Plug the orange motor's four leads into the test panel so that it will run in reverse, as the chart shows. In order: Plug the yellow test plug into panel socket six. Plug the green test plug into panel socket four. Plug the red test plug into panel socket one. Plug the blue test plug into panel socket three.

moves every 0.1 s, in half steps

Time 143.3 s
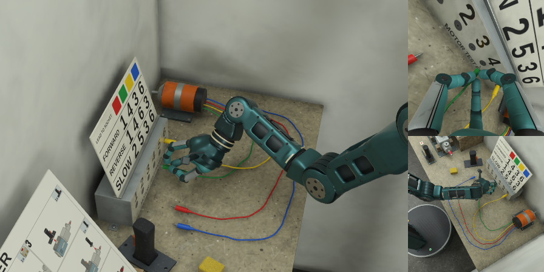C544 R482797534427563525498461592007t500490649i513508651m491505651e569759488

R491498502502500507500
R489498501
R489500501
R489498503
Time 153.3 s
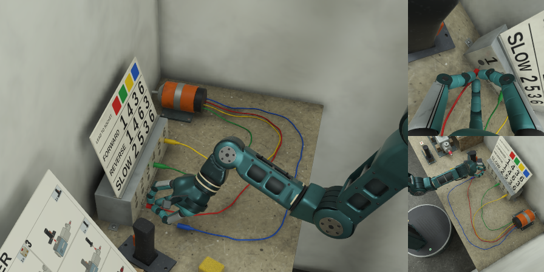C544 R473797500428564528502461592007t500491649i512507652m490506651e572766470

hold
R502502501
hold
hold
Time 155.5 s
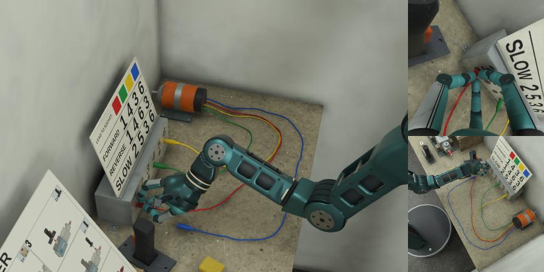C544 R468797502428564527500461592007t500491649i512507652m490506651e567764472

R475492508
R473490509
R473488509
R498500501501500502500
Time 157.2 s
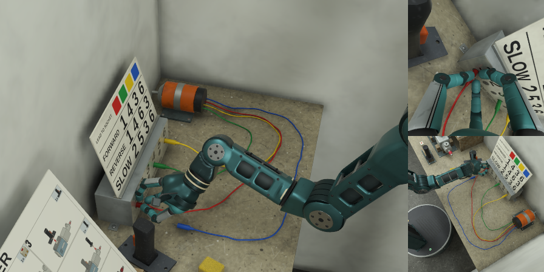C544 R467796502427562527501461592013t500486649i514508651m487507651e567764472

Rt500491502i509505501
Rt500495502i509505502m496502501
R498496499i508505502m498501501
R505484497t500499501i508505502
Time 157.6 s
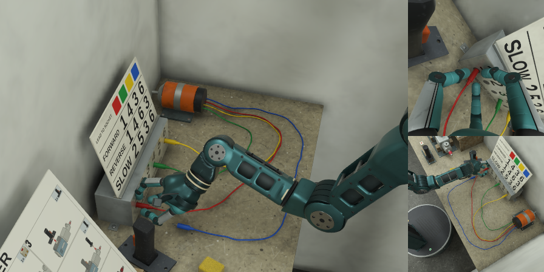C544 R468796502427562527501461592027t500478652i518511651m481511652e568764472

R516472494t500499500i508505502m499501500
R538464490502500501500t500499500
R558466485501498502500i500500501
R574486479501496504500i496498499
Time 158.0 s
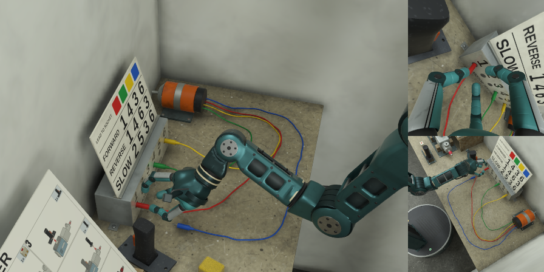C544 R475790500426562527501460592034t500477652i526515653m480512652e573766470

R584508474501496504500i495497499
R586518474503496505500
R580518475502494507500
R571516478
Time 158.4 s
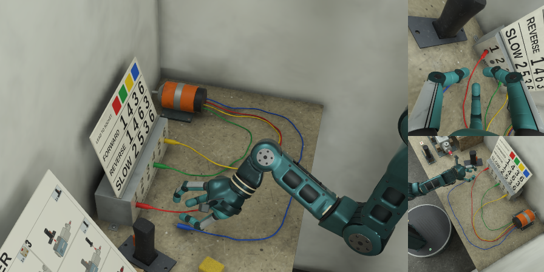C544 R493792494422558525499459591031t500477652i521512652m480512652e590771461

R559516481501498504500
R544512485501498504500
R531508492501498502500
R516504496
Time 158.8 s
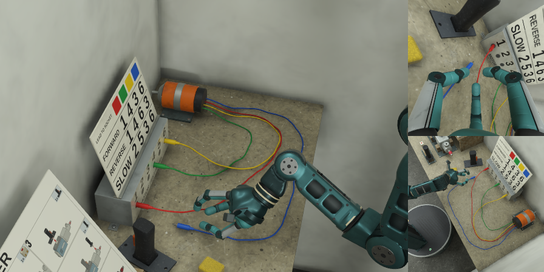C544 R503794491420556524499458591031t500477652i521512652m480512652e600772455

hold
hold
hold
hold
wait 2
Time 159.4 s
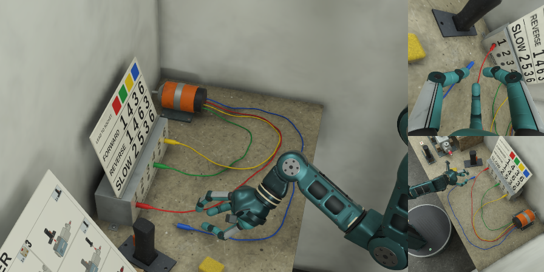C544 R504795491420556524498458591031t500476652i521512652m480512652e600772455

R486510504t500503500i498499500m502499500
R471520508501500498500t500503499i496497498m504497498
R459532511499500498500t500513495i483490492m517490492
R455538512499500498500t500502500i498499500m502499500
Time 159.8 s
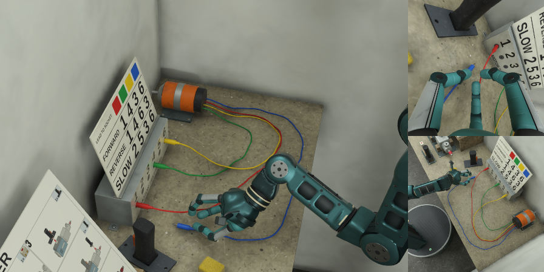C544 R497800493421557524498459591012t500484650i512507649m488507649e596772457

R464536509t500507497i491495496m509495496
R478530504t500495503i507504504m493504504
R489520501i505503503
R496512501
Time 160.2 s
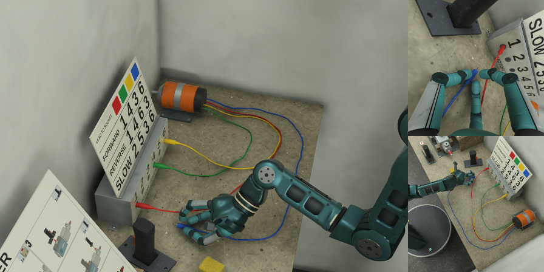C544 R493805494421557524498459591020t500481652i516509652m485509651e593772460

R499508502
R499508502
hold
hold
hold
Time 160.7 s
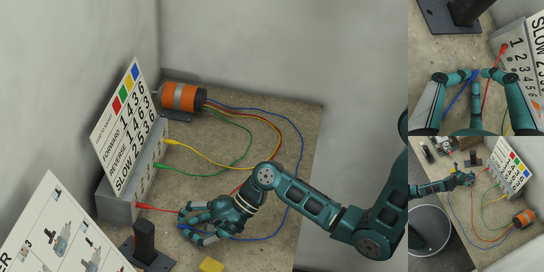C544 R492807494421557524498459591022t500481652i517510652m483510652e592772460

R500504500t500504500i496498500m503498500
R500506500
R500508500501500498500t500504500i496498500
R500508500t500504501i496497500m503498501
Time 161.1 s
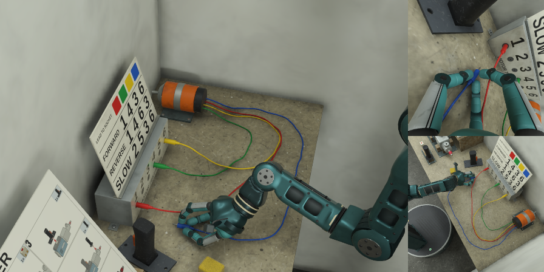C544 R492807494421557524498459591014t500485652i514508652m486508652e592772460

R500508500t500499501i496498500m499501501
R500510500t500499500i498499500m499500500
Rt500512493i485491490m515491490
Rt500523486i473484478m528484479
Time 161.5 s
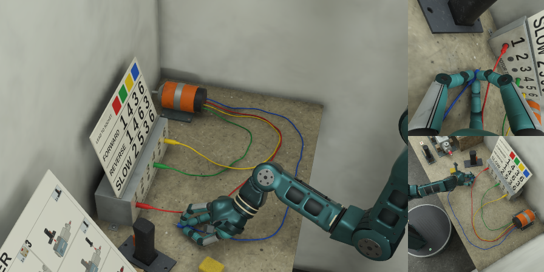C544 R492807494421557524498458591004t500488651i505503649m488507651e592772460

Rt500531479i466480466m537479467
R501508498t500530479i472484472m536479467
Rt500530478i474485475
Rt500529479i475486475
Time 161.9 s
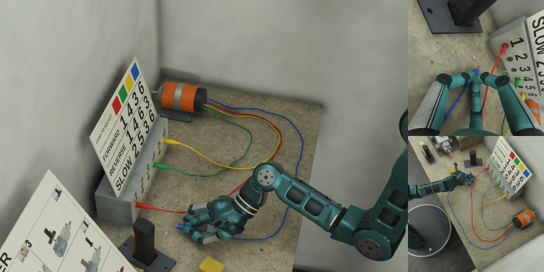C544 R492807494421556524498458591000t500490650i500500645m490506650e592772460

hold
hold
Ri485492489
Ri512507507
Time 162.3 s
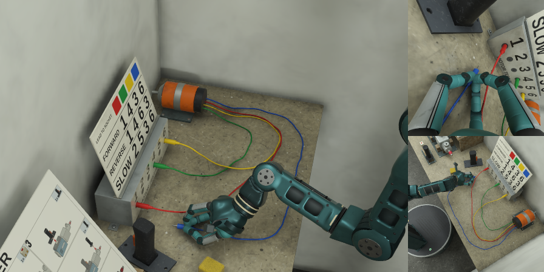C544 R492807494421556524498458591000t500490650i501500646m490506650e592772460

hold
hold
hold
Rt500527480
Rm535480466
